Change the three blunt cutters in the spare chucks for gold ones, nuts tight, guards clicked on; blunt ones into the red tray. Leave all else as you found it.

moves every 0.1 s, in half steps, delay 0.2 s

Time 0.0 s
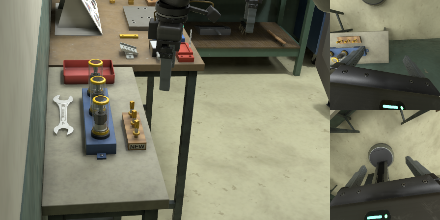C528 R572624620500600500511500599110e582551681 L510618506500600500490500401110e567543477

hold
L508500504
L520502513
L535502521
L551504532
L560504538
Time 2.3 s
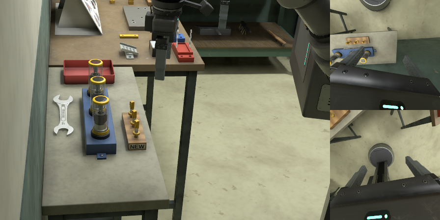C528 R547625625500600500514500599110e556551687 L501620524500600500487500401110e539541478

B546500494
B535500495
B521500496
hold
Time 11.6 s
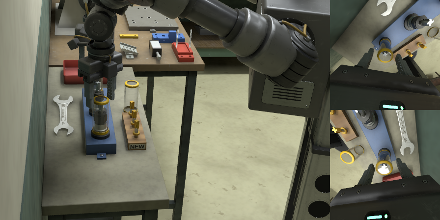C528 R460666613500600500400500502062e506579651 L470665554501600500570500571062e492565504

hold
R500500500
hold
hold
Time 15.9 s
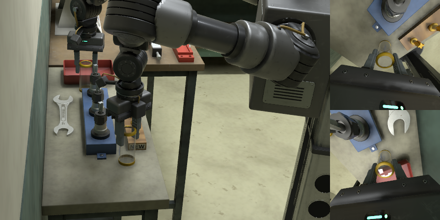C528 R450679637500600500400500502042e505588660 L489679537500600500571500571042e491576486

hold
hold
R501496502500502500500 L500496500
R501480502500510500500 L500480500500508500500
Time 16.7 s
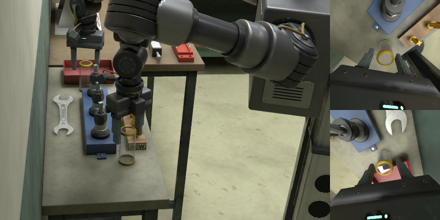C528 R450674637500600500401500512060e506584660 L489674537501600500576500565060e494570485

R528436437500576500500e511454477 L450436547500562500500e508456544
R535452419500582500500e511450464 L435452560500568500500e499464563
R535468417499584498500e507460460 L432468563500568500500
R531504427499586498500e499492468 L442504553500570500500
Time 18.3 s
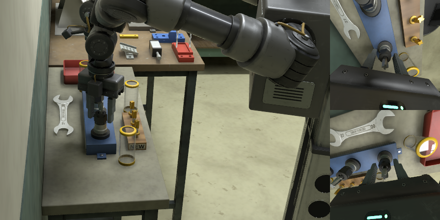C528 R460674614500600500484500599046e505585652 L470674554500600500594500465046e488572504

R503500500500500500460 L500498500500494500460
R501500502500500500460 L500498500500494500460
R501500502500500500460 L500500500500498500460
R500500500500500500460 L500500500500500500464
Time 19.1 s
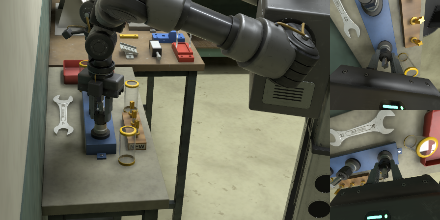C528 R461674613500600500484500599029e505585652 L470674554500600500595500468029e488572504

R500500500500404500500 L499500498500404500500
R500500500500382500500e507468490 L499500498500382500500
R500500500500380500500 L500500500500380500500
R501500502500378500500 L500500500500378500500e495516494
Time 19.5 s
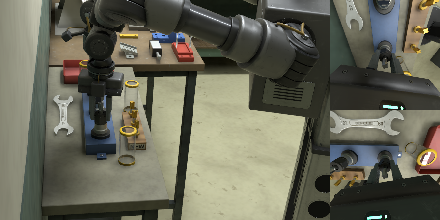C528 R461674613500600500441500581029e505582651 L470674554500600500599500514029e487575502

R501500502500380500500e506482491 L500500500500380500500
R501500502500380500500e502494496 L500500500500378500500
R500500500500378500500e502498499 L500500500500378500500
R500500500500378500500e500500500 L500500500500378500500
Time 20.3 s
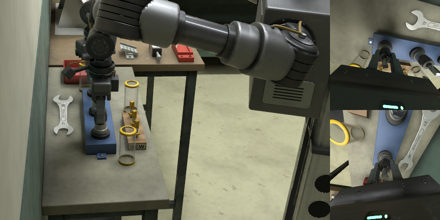C528 R460674613500600500433500425029e506577648 L470674554500600500465500594029e486582500

R501500502500380500500e501498502 L500500500500378500500e500504500
R501500502500376500500e501498502 L500500500500376500500e501496504
R501500502500378500500e501500504 L498500501500378500500
R501500502500378500500e500500503 L498500501500380500500e499508498
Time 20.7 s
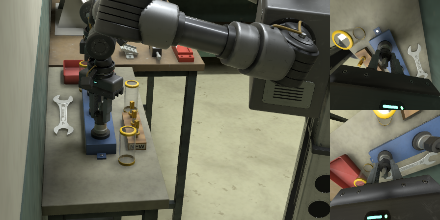C528 R460674613500600500516500401029e506577648 L470674554500600500405500532029e486581500

R501500502500378500500e500498503 L498500501500380500500e502496503
R501500502500380500500e501498502 L498500501500378500500
R501500502500386500500e500502503 L498500501500386500500
R501500502500428500500 L498500501500428500500
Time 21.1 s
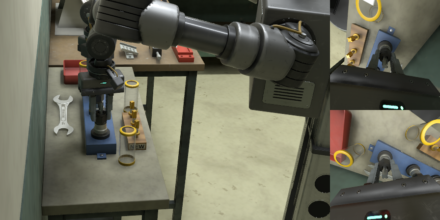C528 R460674613500600500587500451029e507577648 L470674554500600500416500446029e486582500

hold
R501500502500496500500
L498500501500500500500
hold
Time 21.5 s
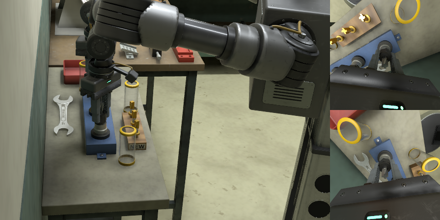C528 R461674613500600500600500492029e507577648 L470674554500600500446500416029e486583499

R501500502500502500513 L498500501500500500513
hold
hold
hold
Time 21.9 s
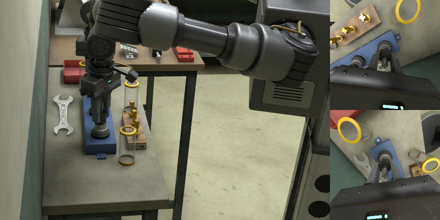C528 R461674613500600500600500493037e507577649 L470674554500600500447500415030e486583499

R500498500500508500500 L500500500500510500500
R500498500500550500500 L500500500500550500500
R500500500500594500500 L500500500500594500500e503484508
R500500500500618500500 L500500500500618500500
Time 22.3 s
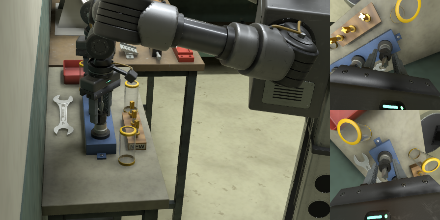C528 R461673614500600500598500478042e506578649 L470674554500600500435500424042e486583500

R498500501500622500500 L501498502500624500500e505480506
R500500500500622500500 L503500500500622500500
R502500499500622500500e496522508 L502500499500622500500e506478511
R500500500500620500500e498510504 L500500500500620500500
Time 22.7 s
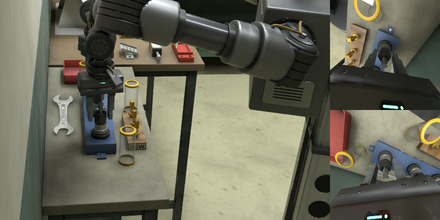C528 R460674614500600500555500417042e505584652 L470674554500600500400500491042e486579501

R500500500500622500500e499502498 L500498500500622500500
R500500500500622500500e501498502 L500498500500622500500
R502500499500622500500e500500500 L500500500500622500500
R500500500500622500500e500500500 L500500500500622500500
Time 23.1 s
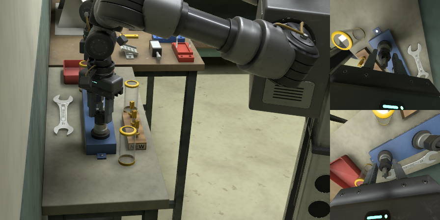C528 R460674614500600500470500405042e505585652 L470674554500600500430500571042e488574503

R500500500500622500500e500502500 L500500500500622500500
R500500500500622500500e500504500 L500498500500622500500e500500497
R503500500500622500500e500502503 L500498500500622500500
R500500500500622500500e500496500 L500500500502622499500e499504496
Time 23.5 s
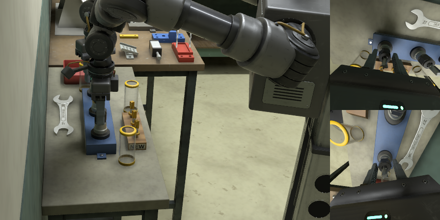C528 R460674614500600500407500464042e505586653 L470674554500600500512500599042e489571505

R500500500500622500500e499498496 L500500500500622500500
R500500500500622500500e499502498 L502500499500620500500e500500500
R502498499500618500500e500498500 L500498500500618500500e498508494
R501500502500590500500 L501500502502590499500
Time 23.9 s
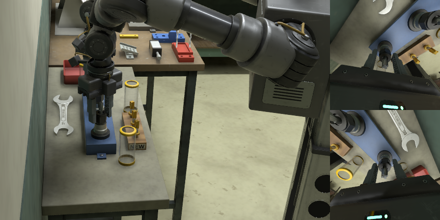C528 R460674613500600500420500560042e504586652 L470673554500600500590500543042e489571505

R500500500500558500460e501502504 L500500500500558500460
R500500500499530498460 L500500500500530500460
R500498500500510500460 L500500500500510500460
R500500500500500500500 L500500500500500500460
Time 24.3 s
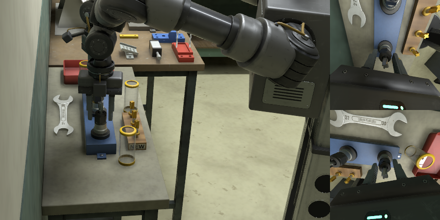C528 R460674613500600500456500590042e504586653 L470674554500600500600500497042e488572505

R500500500
hold
R500500500500500500470
hold
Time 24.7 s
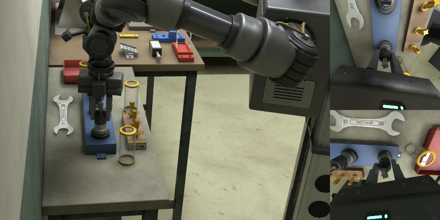C528 R461674613500600500457500590030e504586653 L470674554500600500600500496029e488572505

R500500500500492500500 L500500500500492500500
R500500500500452500500 L500500500500454500500
R500500500500410500500 L500500500500410500500
R500500500500390500500e507472492 L500500500500388500500
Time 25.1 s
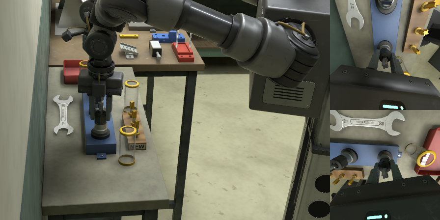C528 R461674613500600500452500588029e505585652 L470674554500600500600500501029e488572504

R500500500500386500500 L500500500500386500500
R500500500500384500500 L500500500500384500500
R500500500500384500500 L500500500500384500500e497514492
R500500500500386500500 L500500500500386500500
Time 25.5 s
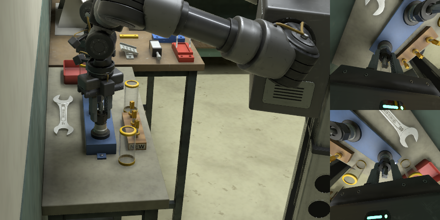C528 R461674613500600500403500526029e506580650 L470674554500600500568500573029e487577502

R500500500500386500500e503488490 L500500500498386501500
R500500500500386500500e500500500 L500500500498386501500
R500500500500384500500e500502503 L500500500500384500500
R500500500500384500500e500502503 L500500500500384500500
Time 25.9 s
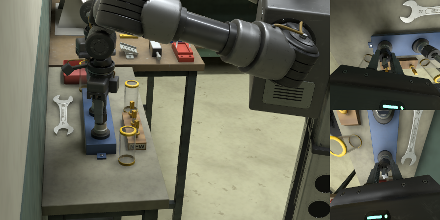C528 R460674613500600500416500446029e506577649 L470674554500600500492500600029e486580500

R500500500500384500500 L500500500500384500500e500502503
R500500500500384500500e502496499 L500500500500384500500e502494506
R501500502500384500500e501502504 L498500501500384500500
R501500502500384500500e499504506 L498500501499384498500e498502501
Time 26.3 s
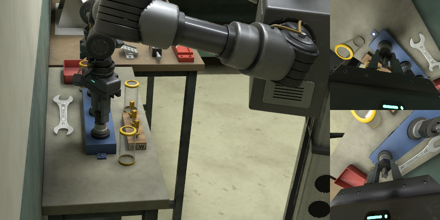C528 R460673613500600500485500401029e507577648 L470673554500600500420500560029e486581500

R500500500500384500500e500500503 L498500501500384500500e501494504
R500500500500386500500e501498502 L498500501500386500500
R500500500500386500500e501500502 L498500501500386500500
R500500500500384500500e501498502 L498500501500384500500e501496502
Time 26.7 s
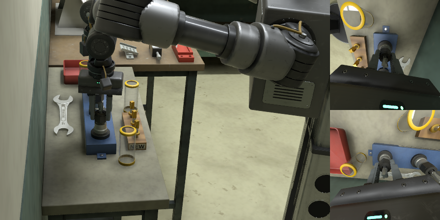C528 R460673613500600500564500423029e506577648 L470673554500600500402500480029e486581500

R501500502500392500500e500498500 L498500501500392500500
R501500502500430500500 L498500501500430500500
L498500501500474500500
hold
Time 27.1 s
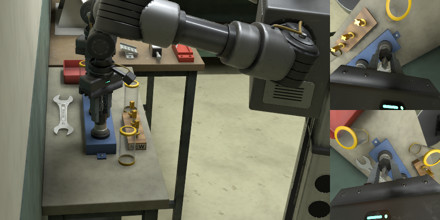C528 R461673613500600500600500492029e507577648 L470673554500600500446500416029e486582500

hold
R501500502500500500513 L498500501500502500513
hold
hold
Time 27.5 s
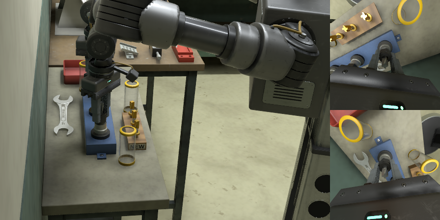C528 R461673613500600500600500497029e507576648 L470673554500600500450500413029e486582500

hold
R500498500500510500500 L500500500500508500500
R499498498500550500500 L500500500500550500500
R499500498500594500500 L500498500500594500500e505480506
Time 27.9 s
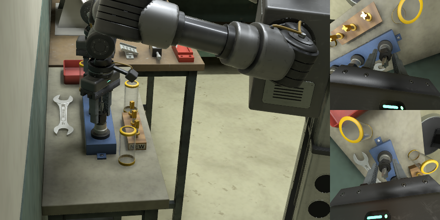C528 R461673614500600500600500494042e507576648 L470673554500600500448500415042e486582500

R500502500500618500500 L500498500500618500500
R501502502500622500500 L501500502500620500500
R500500503500624500500 L503500500500622500500e504482509
R500500500500622500500 L502500499500624500500
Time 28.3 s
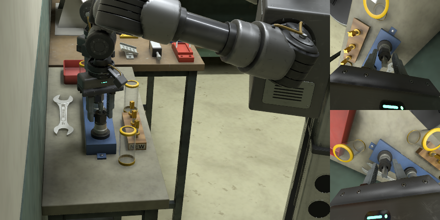C528 R460673614500600500567500426042e505582651 L470673554500600500403500475042e487578501

R502500499500620500500e498512504 L500498500500622500500
R500500500500622500500e500498500 L500500500500622500500e507478512
R500498500500622500500e500498500 L500500500500622500500
R500500500500622500500e500500500 L500498500500622500500
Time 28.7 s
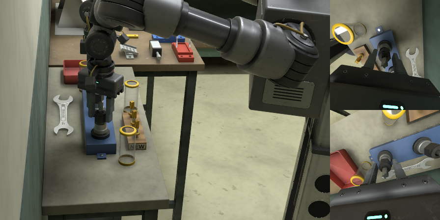C528 R460673614500600500473500404042e505585652 L470673554500600500427500569042e488574503

R503500500500622500500e502498499 L500500500500622500500e502492506
R502500499500620500500 L500500500500620500500e500502497
R500500500500620500500e499502498 L500500500500620500500
R500500500500622500500e500498497 L500500500500622500500e499502496
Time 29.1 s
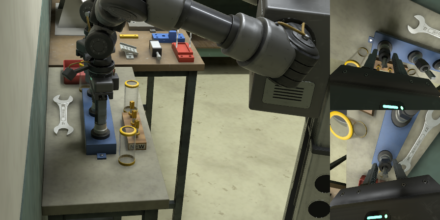C528 R461673613500600500413500450042e505586653 L470673554500600500497500600042e488572505

R500498500500622500500e499498496 L500498500500622500500
R503500500499622498500e500502500 L502500499502622499500e500500497
R500500500500620500500e500498500 L500498500502622499500e499504496
R500500500500618500500e500500500 L500500500500618500500
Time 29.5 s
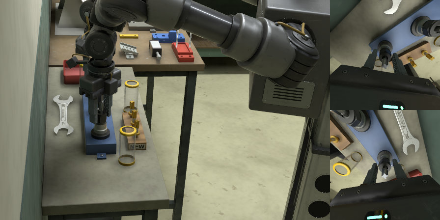C528 R461673614500600500411500546042e505586652 L470673554500600500583500556042e489571505

R500500500500592500500e500496497 L500500500500590500500
R501500502500558500460 L501500502500558500460
R501498502500530500460 L501500502500530500460
R500500500500510500460 L500500500500510500460
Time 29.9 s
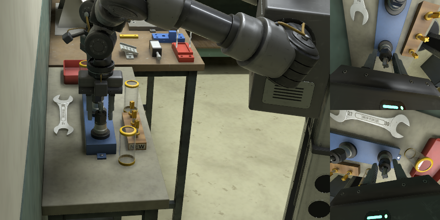C528 R460673614500600500450500586042e505585652 L470673554500600500600500504040e489570505

hold
hold
hold
R500500500500500500470
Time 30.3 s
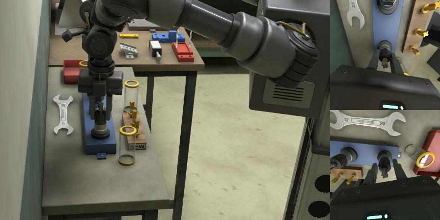C528 R460673613500600500454500589030e505586652 L470673554500600500600500499029e489570506

hold
R500500500500492500500 L499500498500492500500
R500500500500454500500e503486498 L499500498500452500500
R500500500500412500500 L499500498500410500500
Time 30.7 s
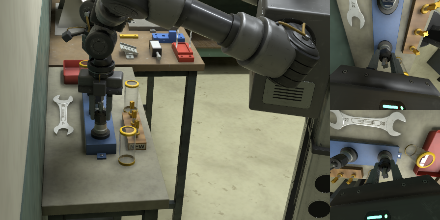C528 R460673613500600500452500588029e505586652 L470673554500600500600500501029e489570505

R500500500500390500500 L499500498500390500500
R500500500500386500500e508470487 L499500498500386500500
R500500500500384500500 L500500500500386500500
R501500502500386500500 L500500500500386500500
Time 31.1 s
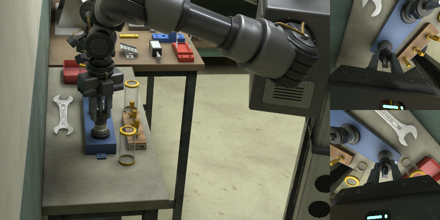C528 R461673613500600500406500534029e506580650 L470673554501600500574500567029e488574503

R501500502500386500500e502486493 L500500500500386500500e497512492
R501500502500386500500e500496497 L500500500498386501500
R500500500500386500500e500500500 L500500500498386501500
R500500500500386500500e500500500 L500500500500386500500
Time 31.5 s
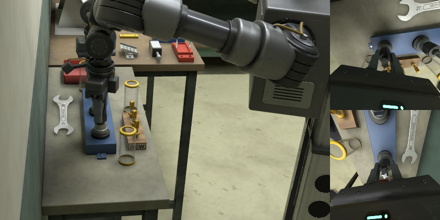C528 R461673613500600500412500452029e507577649 L470673554500600500499500600029e487577501

R500500500500386500500e500500500 L500500500500386500500
R500500500500386500500e500502500 L500500500500386500500
R500500500500386500500e500502503 L501500502500386500500
R500500500500386500500e500500500 L501500502500386500500e501496504
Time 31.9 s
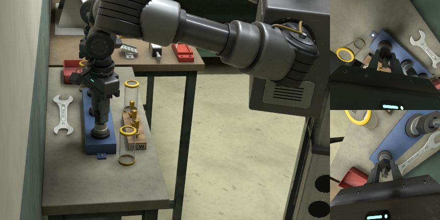C528 R461673613500600500477500403029e507577649 L470673554500600500425500566029e486581499

R500500500500386500500e500500500 L500500503500386500500
R500500500500384500500e502498499 L500500503499384498500
R500500500500386500500e502496499 L500500503500386500500e500498503
R500500500500388500500e502496499 L498500501500388500500e501492504
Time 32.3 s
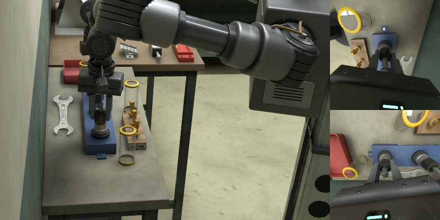C528 R461673613500600500565500424029e507577648 L470673554500600500402500478029e486582499

R500500500500386500500e500500500 L498500501500386500500
R500500500500392500500e501500502 L498500501500392500500
R500500500500432500500 L498500501500432500500
L498500501500474500500
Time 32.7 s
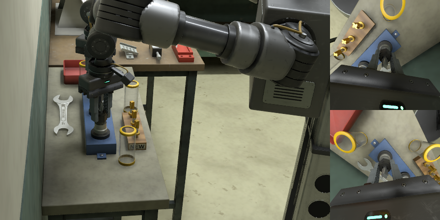C528 R461673613500600500599500485029e507577648 L470673554500600500440500420029e486582499

R500500500500496500500
hold
hold
R500500500500500500513 L498500501500502500513
hold
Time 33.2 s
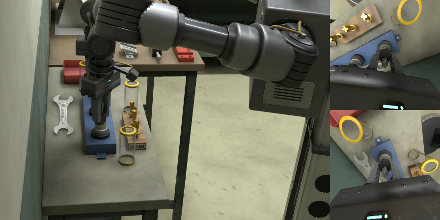C528 R461673613500600500600500496029e507576648 L470673554500600500450500413029e486583499

hold
L498500501
R501498502500508500500 L500500500500508500500
R501498502500550500500 L500500500500550500500
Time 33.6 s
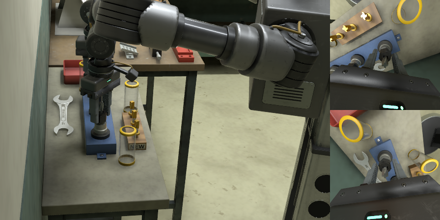C528 R460673613500600500600500496042e507576648 L470673554500600500449500414042e486583499

R500500500500594500500 L500500500500594500500
R498502501500616500500 L500500500500616500500e505478506
R500502500500622500500 L500498500500622500500
R501500502500622500500 L501498502500622500500
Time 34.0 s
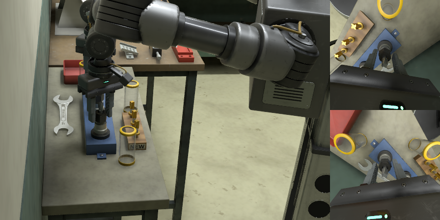C528 R460673613500600500582500443042e506580650 L470673554500600500411500454042e486581500

R503500500500620500500 L503500500500620500500
R500500500500622500500e498512504 L502500499500622500500e504478509
R500500500500622500500e499500498 L500500500500622500500
R502498499500620500500e499502498 L500498500500622500500
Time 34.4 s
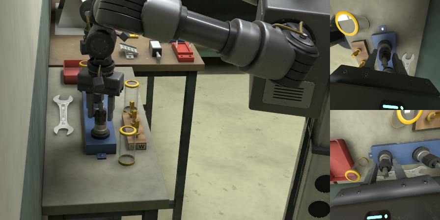C528 R460673614500600500506500400042e505585653 L470673554500600500409500541042e487577502

R502500499500622500500e500502500 L502500499500622500500
R500500500500622500500e500498497 L500498500500622500500
R500500500500620500500e500496497 L498498501500620500500
R500500500500622500500e499502498 L500500500500622500500e501496502
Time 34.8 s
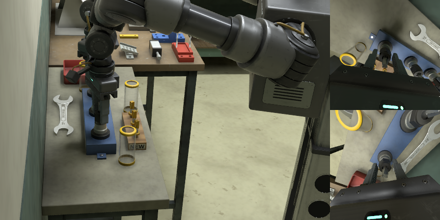C528 R460673614500600500427500432042e505585653 L470673554500600500475500597042e488572504

R500498500500622500500e500500500 L500500500500622500500
R500500500500622500500e499500498 L500502500502622499500e502498499
R500500500500622500500e500500500 L500498500502622499500e499504496
R501500502499622498500e500500500 L502500499500622500500
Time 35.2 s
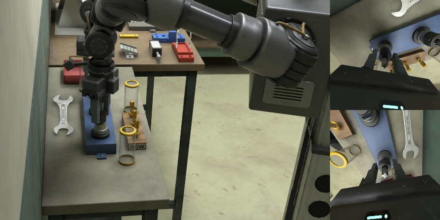C528 R460673613499600500401499515042e505585653 L470673554500600500560500580042e489571505

R500498500499618498500e500498500 L500500500500616500500e499502498
R500500500500592500500e502496499 L500500500500592500500e498508494
R502500499500558500460 L500500500500558500460
R502500499500530500460 L500500500500530500460
